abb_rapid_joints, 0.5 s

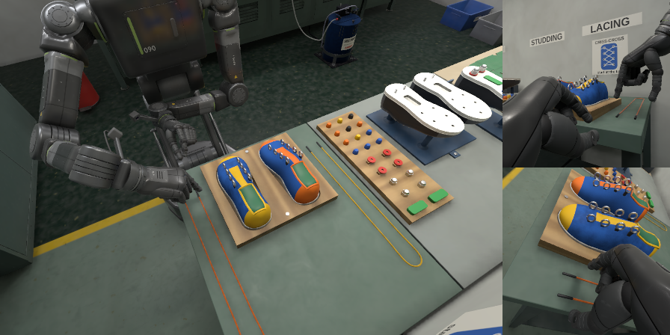R joints 57 28 -37 84 79 -88 -39, 518 -120 53, -9 2 -100, 20 98 0, 40, tips 15 16 125, 15 100 126, 6 43 74, -10 40 66, -22 39 60. L joints 18 1 -84 99 -83 -98 115, 359 -73 19, 89 -15 -43, -43 -57 -70, 4, tips 15 -33 124, 16 -60 125, 6 -44 74, -10 -40 66, -22 -39 60. Torso joints 237. Base. Camera 917 -78 604, -56 24 -80, 44 90 -4
T_ROB_R: MoveAbsJ [56.8,27.8,-37.3,84.0,79.2,-88.5,-39.4], vmax, fine, tool0;
T_ROB_R: g_MoveTo 40.3;
T_ROB_R: Set_thumb [15.0,16.3,124.7];
T_ROB_R: Set_index [15.2,99.9,125.6];
T_ROB_R: Set_middle [5.9,43.2,74.1];
T_ROB_R: Set_ring [-9.8,39.8,66.5];
T_ROB_R: Set_little [-21.6,38.9,59.7];
T_ROB_L: MoveAbsJ [18.0,1.2,-83.8,99.1,-83.1,-97.8,115.0], vmax, fine, tool0;
T_ROB_L: g_MoveTo 3.9;
T_ROB_L: Set_thumb [15.2,-33.2,124.5];
T_ROB_L: Set_index [15.5,-60.3,125.4];
T_ROB_L: Set_middle [6.3,-43.9,74.5];
T_ROB_L: Set_ring [-10.0,-40.3,66.2];
T_ROB_L: Set_little [-21.5,-39.1,59.9];
Set_torso [236.6];
Set_base [0.0,0.0,0.0];

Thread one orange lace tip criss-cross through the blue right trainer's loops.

T_ROB_R: MoveAbsJ [56.9,27.4,-37.5,83.2,79.2,-88.4,-40.9], vmax, fine, tool0;
T_ROB_R: g_MoveTo 34.9;
T_ROB_R: Set_thumb [15.1,17.7,124.5];
T_ROB_R: Set_index [15.2,96.8,125.9];
T_ROB_R: Set_middle [5.9,44.2,74.1];
T_ROB_R: Set_ring [-9.8,40.8,66.5];
T_ROB_R: Set_little [-20.6,38.9,59.7];
T_ROB_L: MoveAbsJ [18.1,1.2,-83.8,99.1,-83.0,-97.8,114.9], vmax, fine, tool0;
T_ROB_L: g_MoveTo 3.7;
T_ROB_L: Set_thumb [15.3,-33.4,125.0];
T_ROB_L: Set_index [15.7,-60.0,125.1];
T_ROB_L: Set_ring [-9.8,-41.0,66.0];
T_ROB_L: Set_little [-21.3,-39.1,60.0];
